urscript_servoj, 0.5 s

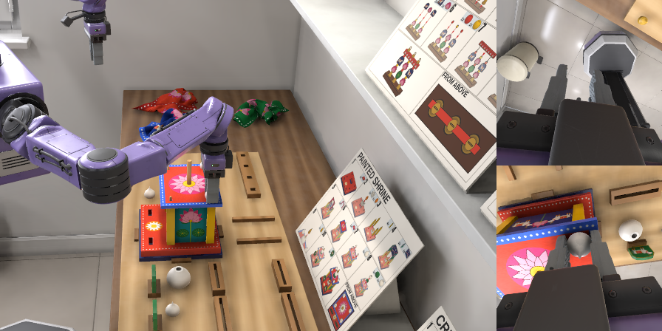R joints 133 84 50 111 -49 -111 86, 437 -415 186, 0 0 -100, -42 -91 0, 30. L joints 155 59 40 114 -27 -107 65, 432 287 299, 0 0 -100, -17 -99 0, 32. Torso joints 769. Base. Camera -253 -1517 1012, 51 70 -50, 83 -56 6
servoj([2.3180, 1.4577, 0.8693, 1.9300, -0.8564, -1.9346, 1.5084]) # right
rq_move(174) # right
servoj([2.7029, 1.0333, 0.6975, 1.9918, -0.4629, -1.8654, 1.1304]) # left
rq_move(168) # left
set_torso([0.769])
set_base([0.000, 0.000, 0.0000])

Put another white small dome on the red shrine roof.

servoj([2.3149, 1.4583, 0.8671, 1.9304, -0.8630, -1.9273, 1.5038]) # right
rq_move(133) # right
